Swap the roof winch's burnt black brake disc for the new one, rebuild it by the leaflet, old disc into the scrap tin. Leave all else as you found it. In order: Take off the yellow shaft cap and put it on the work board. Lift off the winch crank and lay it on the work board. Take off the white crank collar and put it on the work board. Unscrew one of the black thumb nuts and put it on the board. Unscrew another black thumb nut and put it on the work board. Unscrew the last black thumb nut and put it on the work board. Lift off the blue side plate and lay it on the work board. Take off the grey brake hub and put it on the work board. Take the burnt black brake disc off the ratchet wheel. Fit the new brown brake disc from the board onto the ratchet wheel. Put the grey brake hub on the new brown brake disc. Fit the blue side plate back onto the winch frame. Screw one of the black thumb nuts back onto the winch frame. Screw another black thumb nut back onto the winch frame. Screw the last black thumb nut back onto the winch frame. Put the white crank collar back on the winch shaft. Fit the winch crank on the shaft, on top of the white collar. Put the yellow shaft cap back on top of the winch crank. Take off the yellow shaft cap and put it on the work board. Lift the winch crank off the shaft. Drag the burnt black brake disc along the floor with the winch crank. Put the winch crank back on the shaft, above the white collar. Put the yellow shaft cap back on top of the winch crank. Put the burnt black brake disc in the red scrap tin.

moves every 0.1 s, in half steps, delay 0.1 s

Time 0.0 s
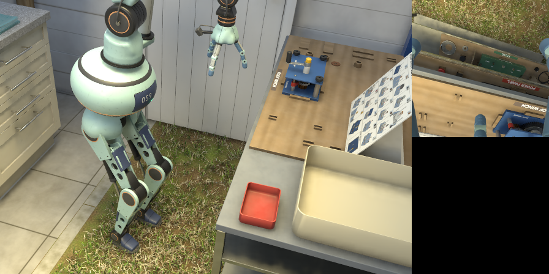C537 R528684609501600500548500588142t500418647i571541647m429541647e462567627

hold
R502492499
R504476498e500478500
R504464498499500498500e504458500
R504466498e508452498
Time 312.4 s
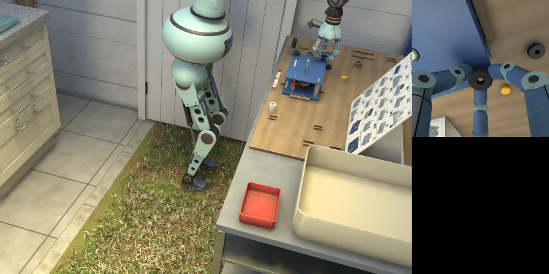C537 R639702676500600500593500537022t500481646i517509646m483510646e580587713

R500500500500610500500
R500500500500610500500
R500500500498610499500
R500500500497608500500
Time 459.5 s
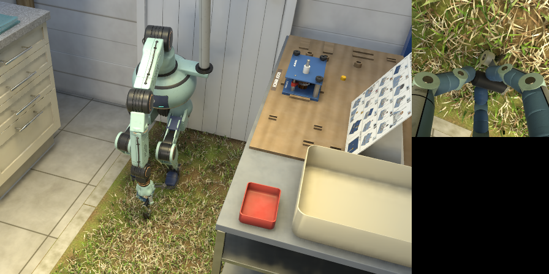C537 R458906657512597521450524417017t500485646i513508646m485510646e449759656

R491500486
R491500486
R491500488
R491498488
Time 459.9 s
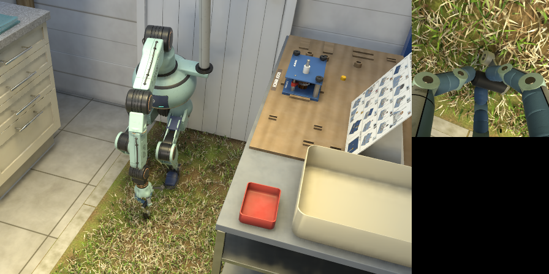C537 R456907654512597521450524417017t500485646i513508646m485510646e448760657

R491498488
R489496487
R488488485502498499500
R489468487506494498500
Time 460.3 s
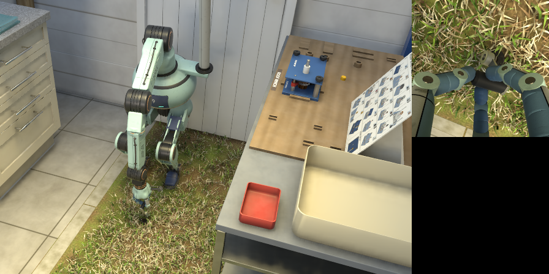C537 R454906652512597521450524417017t500485646i513508646m485510646e447760657

R489448489507490497500
R488438490509490496500
R488438490509490495500
R490446491507490495500
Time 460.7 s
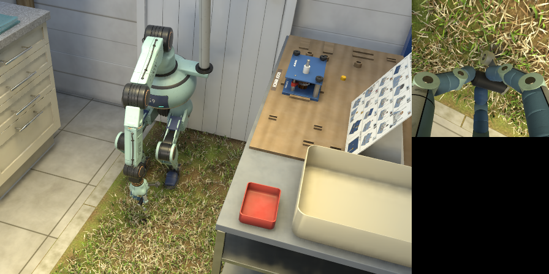C537 R451895649513595527457530415017t500485646i513508646m485510646e445752654

R491456493507492497500
R494474496506494498500
R499490498
hold
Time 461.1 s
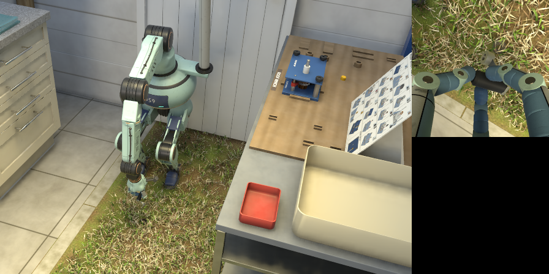C537 R450887648514594531462534414017t500485646i513508646m485510646e443745653

R500500500
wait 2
R500498500
R500494500e501494502
R500484500e501486502
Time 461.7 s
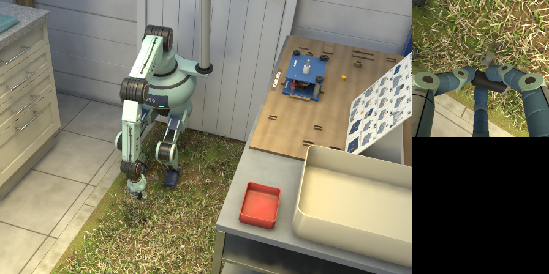C537 R450887648514594531462534414017t500485646i513508646m485510646e443744653

R500476500e501476504
R500466500e502468506
R500458500e503460507
R500450500e501454508
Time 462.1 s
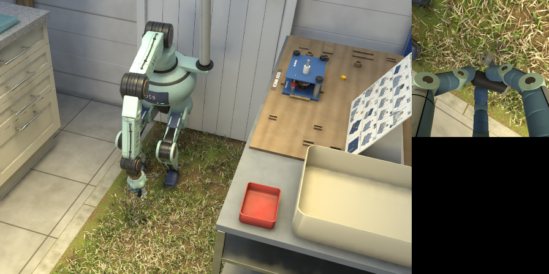C537 R450881648514594531462534414017t500485646i513508646m485510646e444740653

R500446500e503448507
R499450498e501454508
R499458498e502462510
R500460500e502464510
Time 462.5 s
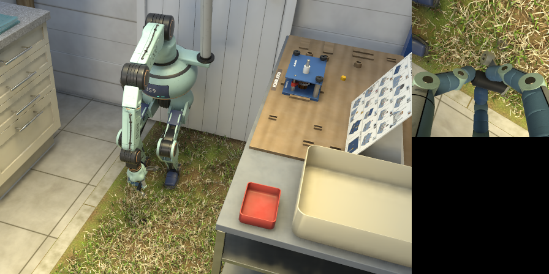C537 R450870648514594531462534414017t500485646i513508646m485510646e444729655

R500460500e504462509
R500462500e504464509
R499460498e503462507
R499464498e503466507
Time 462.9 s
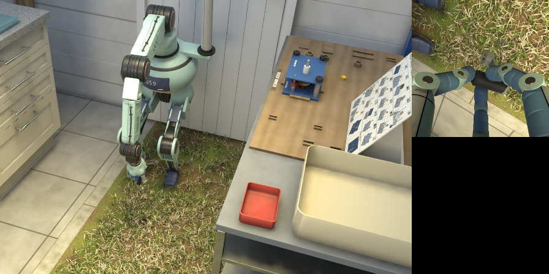C537 R450861648514594531462534414017t500485646i513508646m485510646e445721657

R500462500e502464506
R500460500e502462506
R500458500e501458504
R500464500e501464504
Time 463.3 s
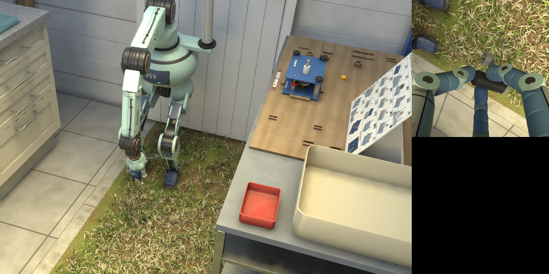C537 R450854648514594531462534414017t500485646i513508646m485510646e445713659

R500462500e501462502
R499460498e500460500
R499466498e500466500
R500466500e500464500
